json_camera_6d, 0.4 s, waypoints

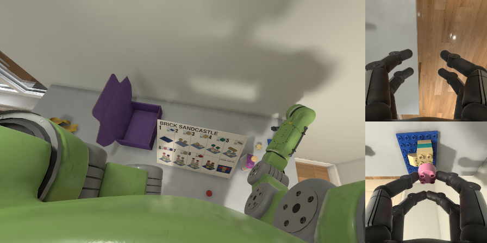R 572 89 807, 38 45 81, 13 -89 43, 24, tips 18 -18 146, 18 23 147, -18 5 141, -18 -5 141. L -496 275 602, 0 46 89, -17 88 -45, 46, tips 18 31 147, 18 -31 147, -18 -31 147, -18 31 147. Base. Camera 882, 0 -45 -89
{"right": {"position": [0.572, 0.089, 0.807], "rotation": [-0.914, 0.056, 0.401, 0.134, -0.893, 0.430], "gripper": 0.024, "thumb": [0.018, -0.018, 0.146], "index": [0.018, 0.023, 0.147], "middle": [-0.018, 0.005, 0.141], "ring": [-0.018, -0.005, 0.141]}, "left": {"position": [-0.496, 0.275, 0.602], "rotation": [0.985, 0.156, -0.079, -0.175, 0.876, -0.449], "gripper": 0.046, "thumb": [0.018, 0.031, 0.147], "index": [0.018, -0.031, 0.147], "middle": [-0.018, -0.031, 0.147], "ring": [-0.018, 0.031, 0.147]}, "base": [0.000, 0.000, 0.000]}

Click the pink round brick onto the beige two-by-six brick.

{"right": {"position": [0.572, 0.097, 0.815], "rotation": [-0.915, 0.060, 0.400, 0.130, -0.893, 0.431], "gripper": 0.010, "thumb": [0.019, 0.012, 0.130], "index": [0.019, -0.024, 0.118], "middle": [-0.018, -0.022, 0.123], "ring": [-0.018, 0.023, 0.123]}, "left": {"position": [-0.496, 0.274, 0.603], "rotation": [0.984, 0.159, -0.081, -0.178, 0.876, -0.448], "gripper": 0.046, "thumb": [0.018, 0.030, 0.146], "index": [0.018, -0.031, 0.147], "middle": [-0.018, -0.031, 0.147], "ring": [-0.018, 0.031, 0.147]}, "base": [0.000, -0.001, 0.000]}
